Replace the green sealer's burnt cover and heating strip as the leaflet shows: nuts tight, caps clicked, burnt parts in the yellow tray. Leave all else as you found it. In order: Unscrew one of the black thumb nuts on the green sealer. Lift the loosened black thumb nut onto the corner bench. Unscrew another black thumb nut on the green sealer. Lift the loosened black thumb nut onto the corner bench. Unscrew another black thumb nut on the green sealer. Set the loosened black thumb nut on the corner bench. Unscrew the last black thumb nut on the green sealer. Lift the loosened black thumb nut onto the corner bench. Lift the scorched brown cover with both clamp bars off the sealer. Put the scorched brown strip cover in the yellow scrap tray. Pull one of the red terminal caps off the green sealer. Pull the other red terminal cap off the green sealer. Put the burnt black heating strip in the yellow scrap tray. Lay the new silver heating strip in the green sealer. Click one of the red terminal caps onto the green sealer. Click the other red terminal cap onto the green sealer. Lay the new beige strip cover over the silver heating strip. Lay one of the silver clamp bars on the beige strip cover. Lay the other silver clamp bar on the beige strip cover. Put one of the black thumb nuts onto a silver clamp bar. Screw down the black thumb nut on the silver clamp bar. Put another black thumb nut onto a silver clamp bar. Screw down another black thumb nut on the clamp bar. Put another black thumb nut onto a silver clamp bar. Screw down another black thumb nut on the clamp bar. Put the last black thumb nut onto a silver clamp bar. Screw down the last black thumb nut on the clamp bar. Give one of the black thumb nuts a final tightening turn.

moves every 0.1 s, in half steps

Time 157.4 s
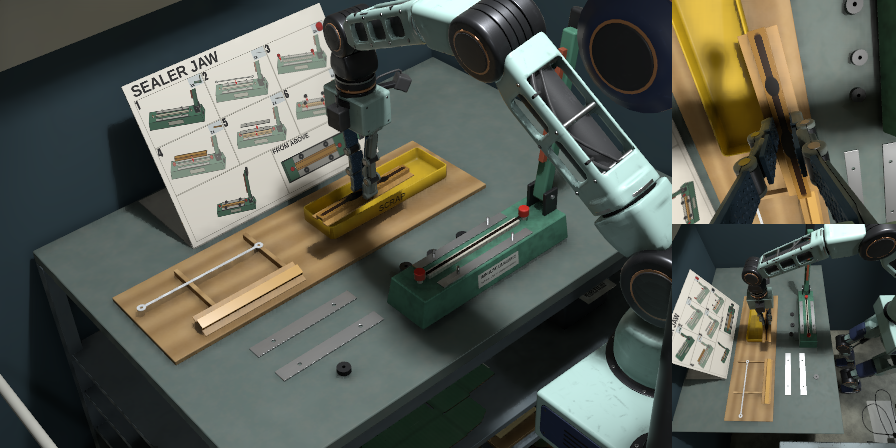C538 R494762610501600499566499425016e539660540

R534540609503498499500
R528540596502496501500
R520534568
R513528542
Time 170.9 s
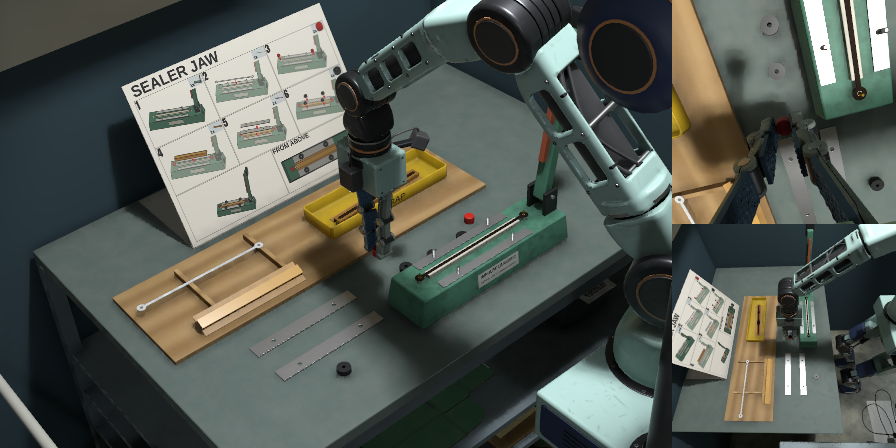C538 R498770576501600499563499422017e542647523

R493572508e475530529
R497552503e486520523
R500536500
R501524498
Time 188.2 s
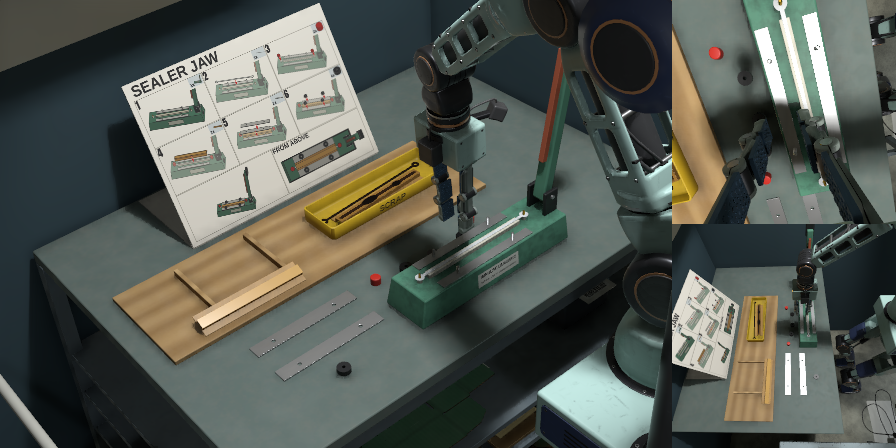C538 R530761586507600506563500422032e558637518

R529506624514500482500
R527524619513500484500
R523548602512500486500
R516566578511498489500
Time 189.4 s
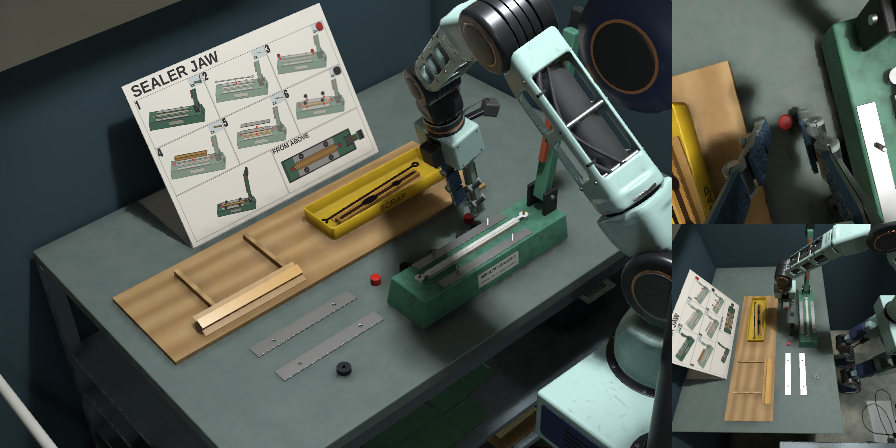C538 R537779613520597516563500422032e542655537

R500538500
R500526500
R501514498
hold
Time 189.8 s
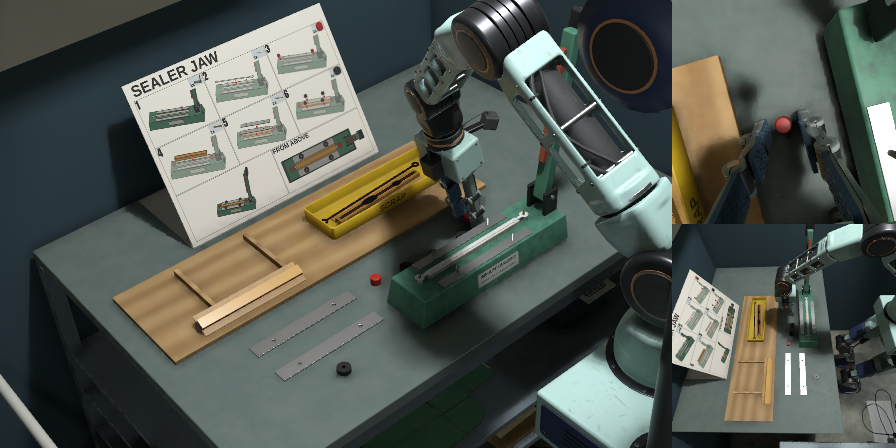C538 R537784613520597516563500422032e540658539

R500500500
R500500500500500500477
hold
hold
hold
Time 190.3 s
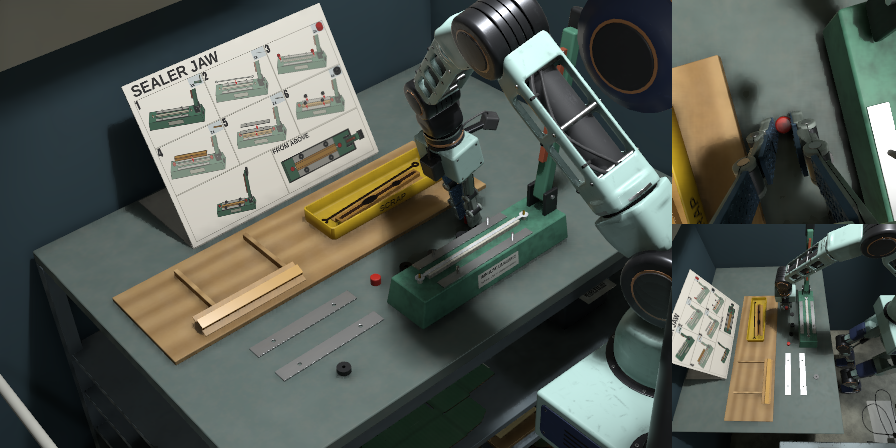C538 R537784613520597516563500422017e540658539

hold
hold
hold
hold
R500492500
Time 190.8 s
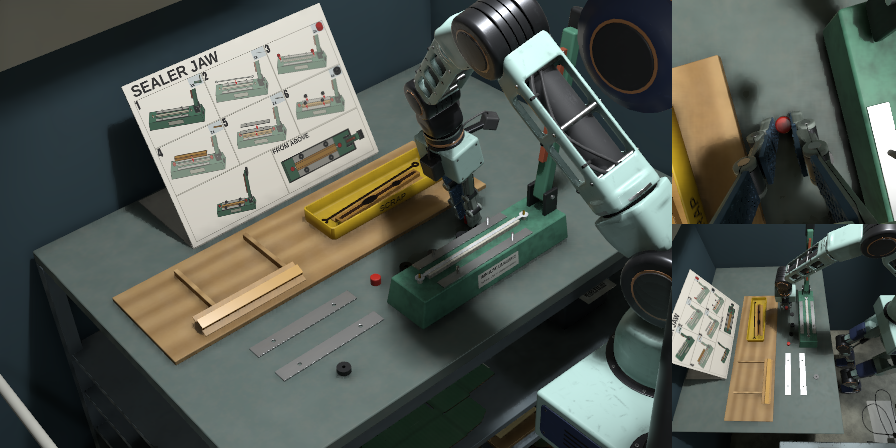C538 R537784613520597516563500422017e540658539

R500480500
R503458499
R506436496
R516416487
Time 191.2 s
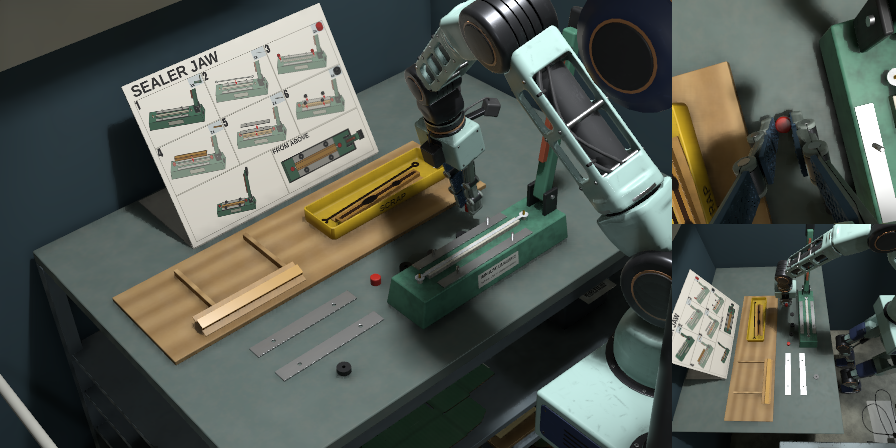C538 R537775613520597516563500422017e543653535

R529408475
R549426459
R566454445
R569482442
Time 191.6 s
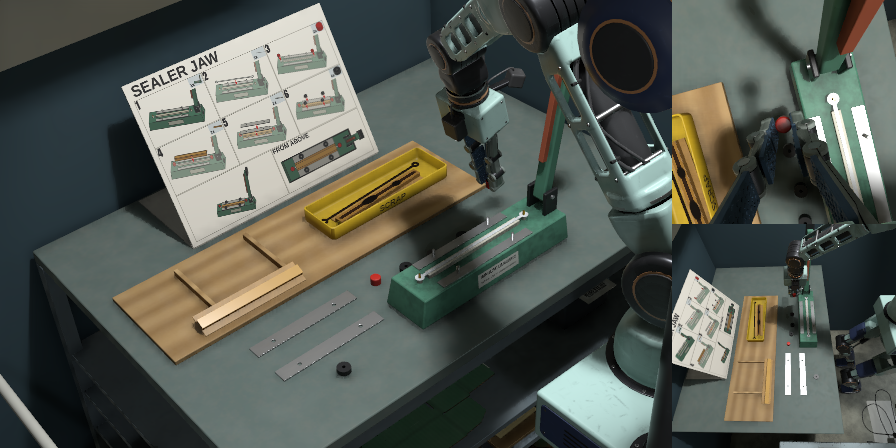C538 R547760604520597517563501422017e554641524

R562500449
R546512462
R526514478
R512510492
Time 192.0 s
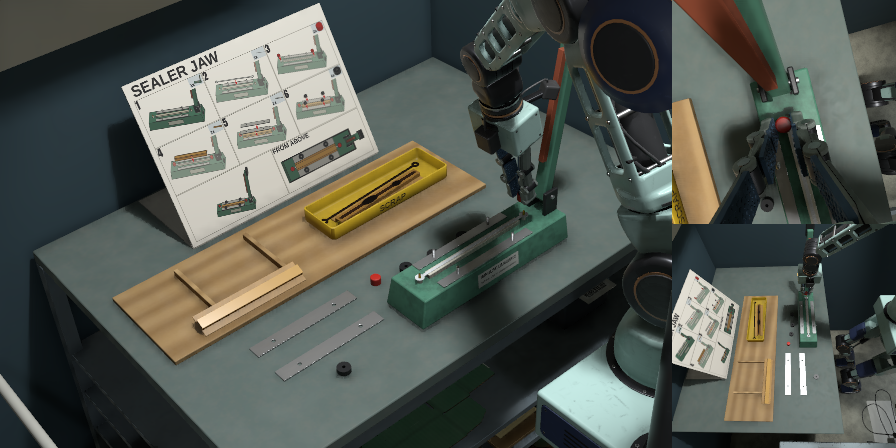C538 R557761596520597516563500422017e560637519

R503504497
hold
hold
hold
R498504499
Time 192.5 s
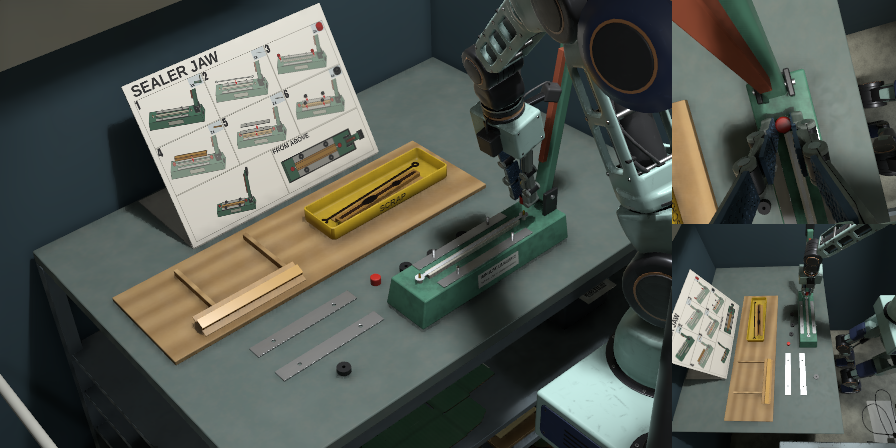C538 R557761595520597516563500422017e560637519

R498508499
R498510499
R498510499
R500510500
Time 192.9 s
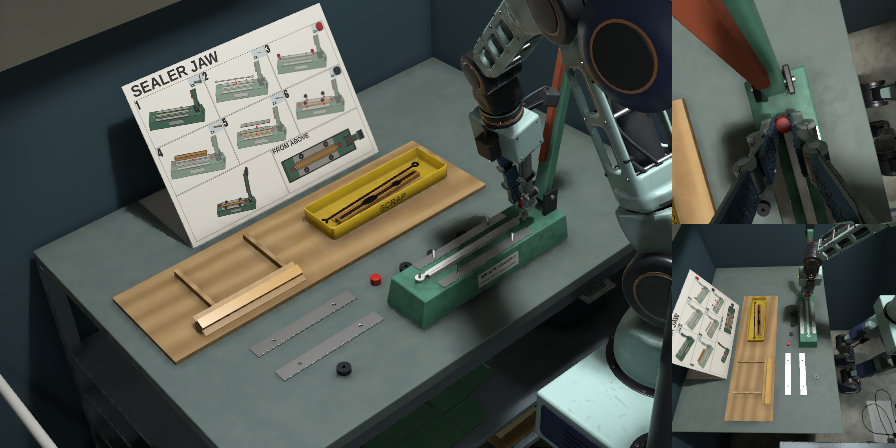C538 R557764595520597516563500422017e559638520

R500512500
R500512500
R500510500
R500508500
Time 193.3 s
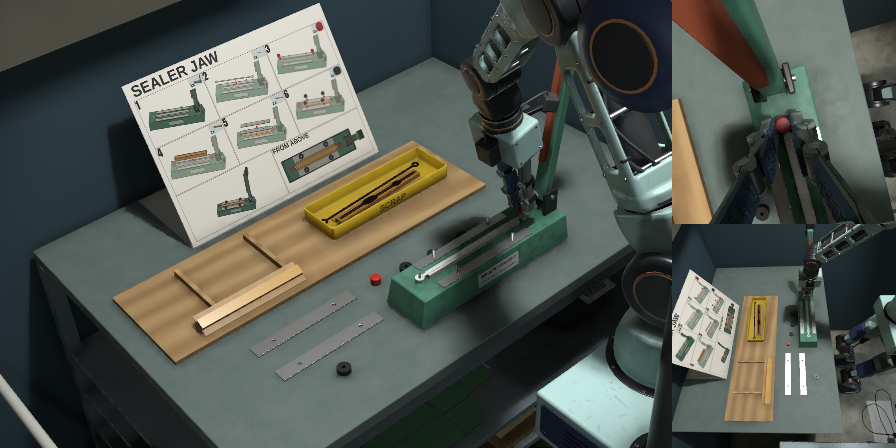C538 R557766595520597516563500422017e557638521

R500510500
R500510500
R500510500
R501510498
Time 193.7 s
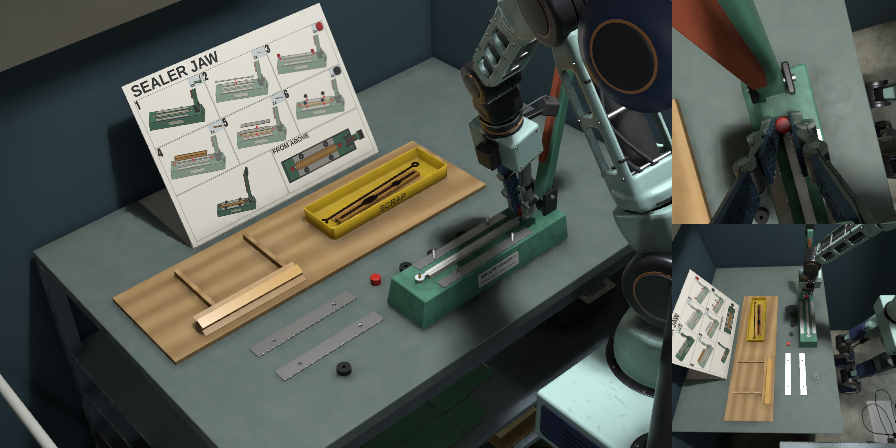C538 R557767595520597516563500422017e556639522

R501512498
hold
R500500500
hold
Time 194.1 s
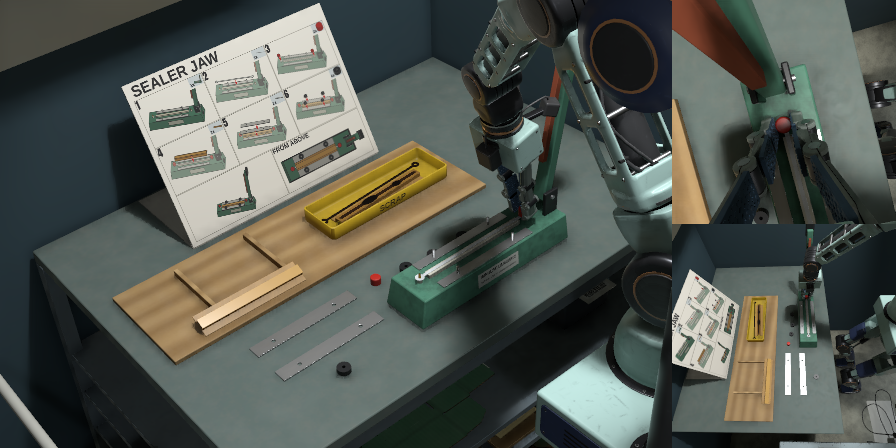C538 R557768595520597516563500422017e556639522

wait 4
R498498499
R498496499
R500500500
hold
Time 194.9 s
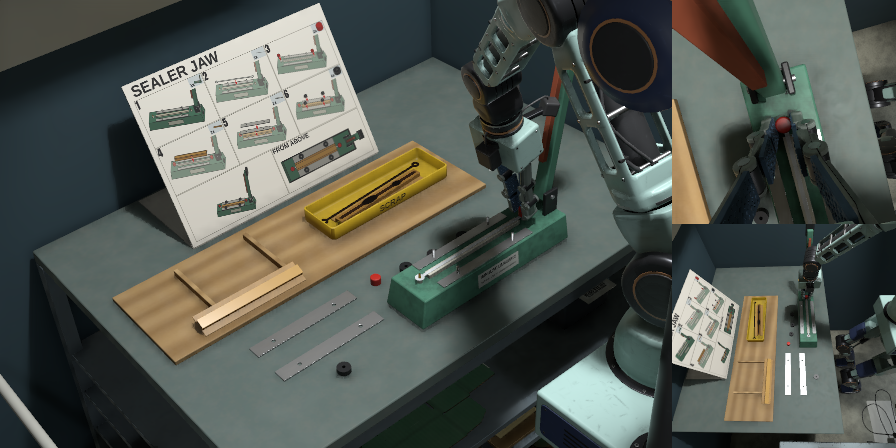C538 R557768595520597516563500422017e556639522

hold
hold
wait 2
R498500499500500500515
hold
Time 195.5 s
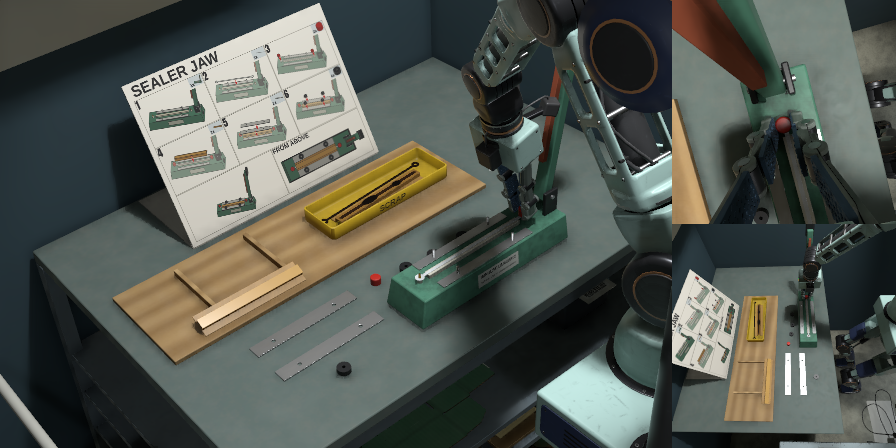C538 R557768595520597516563500422019e556639522

hold
hold
hold
hold
R501488498
